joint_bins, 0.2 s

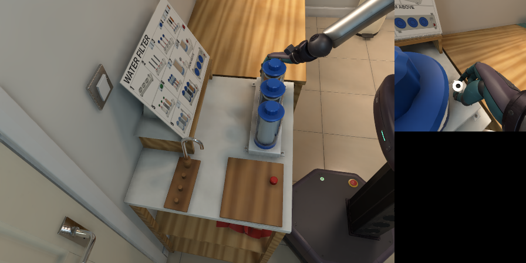R joints 94 78 51 114 17 -26 -45, 450 -279 66, 36 31 -88, 65 -76 0, 16, tips 14 25 124, 15 68 125, 7 45 63, -10 42 56, -22 42 51. Torso joints 799. Base. Camera 484 546 868, 19 -54 -82, -98 -20 -9

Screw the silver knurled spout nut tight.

128 128 128 129 128 126 129 54 127 124 128 128 132 128 128 128 128 128 128 128 128 128 128 128 128 128 128
